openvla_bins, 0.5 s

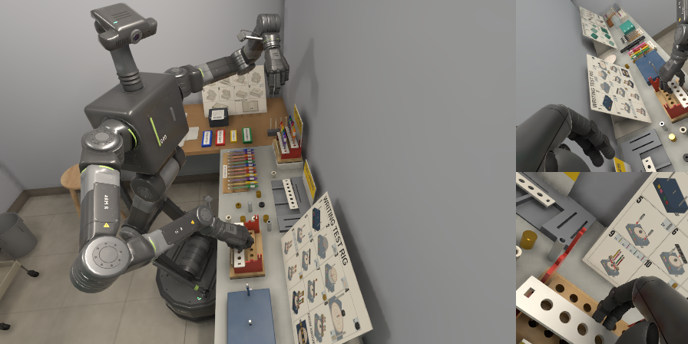R -69 265 976, 6 73 68, 99 -10 2, 32, tips 15 24 124, 24 70 125, 6 70 125, -10 42 56, -22 42 51. L 52 -299 983, 3 77 64, -24 -61 75, 13, tips 15 -33 125, 23 -61 126, 6 -61 125, -10 -40 66, -21 -39 60. Base. Camera 928, -4 -74 -67

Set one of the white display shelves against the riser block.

128 132 127 128 128 128 45 128 128 128 128 128 128 128 128 128 128 128 128 128 128 128 128 128 128 128 128 128 36 128 128 128 128 128 128 128 128 128 128 128 128 128 128 128 128 128 128
